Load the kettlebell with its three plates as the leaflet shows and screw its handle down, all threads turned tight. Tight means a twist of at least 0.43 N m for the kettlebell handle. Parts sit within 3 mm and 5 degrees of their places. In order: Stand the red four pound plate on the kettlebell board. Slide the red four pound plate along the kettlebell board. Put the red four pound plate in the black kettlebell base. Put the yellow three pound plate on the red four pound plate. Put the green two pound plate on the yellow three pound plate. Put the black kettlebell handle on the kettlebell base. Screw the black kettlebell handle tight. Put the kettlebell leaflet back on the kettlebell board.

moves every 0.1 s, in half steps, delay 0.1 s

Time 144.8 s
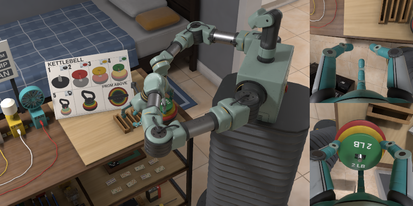C540 R498815625500600499481501598102t500438647i550527647m449528647e545746678 L466781565453587516544508589047t500531647i527484647m473485646e496736486

R504504502
R504504500
R504504500
hold
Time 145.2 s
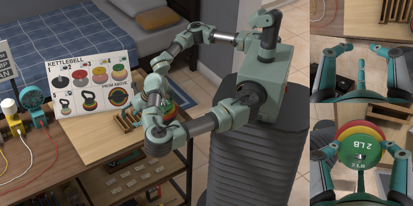C540 R498816625500600499481501598102t500438647i550527647m449528647e545746678 L466781565453587516544508589047t500531647i527484647m473485646e496736486

hold
Rt500516500i480486498m521486498
Rt500501500i500500501m500500501
Rt500499500i501501500m499501500
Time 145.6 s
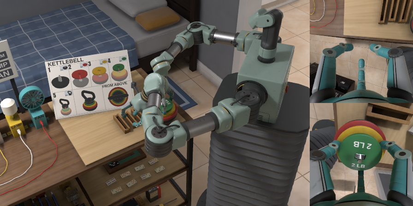C540 R498816625499600500481500598102t500438647i550527647m449528647e545746677 L466781565453587516544507589047t500531647i527484647m473485646e496736486

Rt500498500i503501500m498502500
Rt500497500i503501500m498501500
Rt500495500i506503500m496503500 L504496502
Rt500497500i507505500m495504500
